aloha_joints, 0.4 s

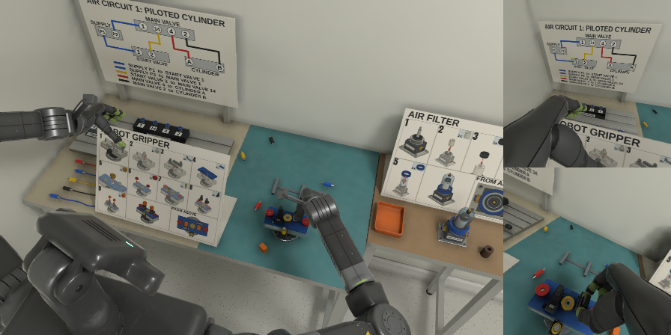R joints 46 45 -53 93 48 -57 46, 549 -208 106, -2 27 -96, 100 -1 -2, 6, tips 15 31 124, 16 59 125, 7 45 62, -11 43 56, -22 42 51. L joints -30 130 13 111 65 -19 116, 532 303 324, 29 -51 -81, -86 -50 0, 96, tips 15 12 123, 21 -106 124, 4 -106 125, -13 -107 122, -28 -104 102. Torso joints 379. Base. Camera -153 -277 1159, 61 18 -77, 29 -96 0
[-0.517, 2.278, 0.234, 1.930, 1.134, -0.338, 2.021, 1.00, 0.015, 0.012, 0.123, 0.021, -0.106, 0.124, 0.004, -0.106, 0.125, -0.013, -0.107, 0.122, -0.028, -0.104, 0.102, 0.809, 0.782, -0.923, 1.619, 0.843, -1.000, 0.802, 0.06, 0.015, 0.031, 0.124, 0.016, 0.059, 0.125, 0.007, 0.045, 0.062, -0.011, 0.043, 0.056, -0.022, 0.042, 0.051, 0.379, 0.000, 0.000, 0.000]

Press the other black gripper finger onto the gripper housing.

[-0.517, 2.278, 0.234, 1.929, 1.135, -0.338, 2.021, 1.00, 0.015, 0.012, 0.123, 0.021, -0.106, 0.124, 0.004, -0.106, 0.125, -0.013, -0.107, 0.122, -0.028, -0.104, 0.102, 0.799, 0.785, -0.923, 1.615, 0.840, -0.987, 0.799, 0.00, 0.016, 0.043, 0.121, 0.018, 0.048, 0.121, 0.007, 0.045, 0.062, -0.011, 0.043, 0.055, -0.021, 0.042, 0.051, 0.379, 0.000, 0.000, 0.000]
